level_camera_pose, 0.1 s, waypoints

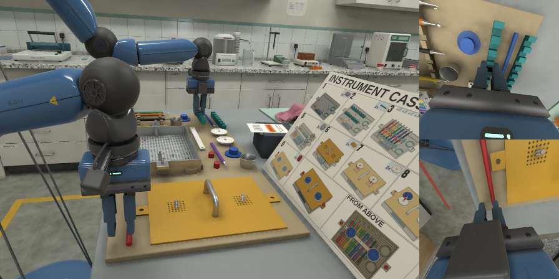R -126 306 368, 0 100 0, 97 0 23, 18. L -22 301 1007, 1 100 0, 97 -1 23, 14. Base. Camera 355, 2 38 93, 100 -6 0
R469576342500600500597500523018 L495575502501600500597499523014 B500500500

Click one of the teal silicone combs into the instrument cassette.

R470577344500600500597500523018 L492571492501600500597499524000 B501500500
